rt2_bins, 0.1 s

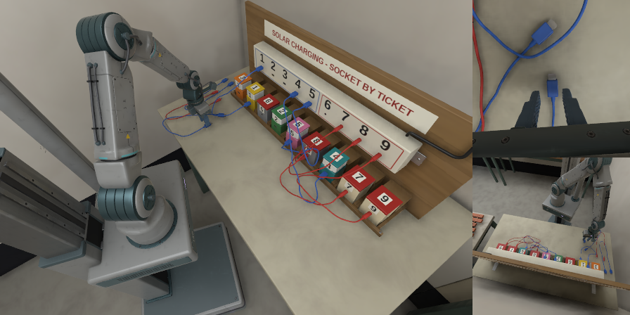R 299 428 34, 8 3 -100, 39 -92 0, 31. Base. Camera 314 -368 784, 7 60 -80, 96 -25 -10

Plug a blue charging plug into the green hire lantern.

0 129 128 123 128 128 127 182 128 128 128
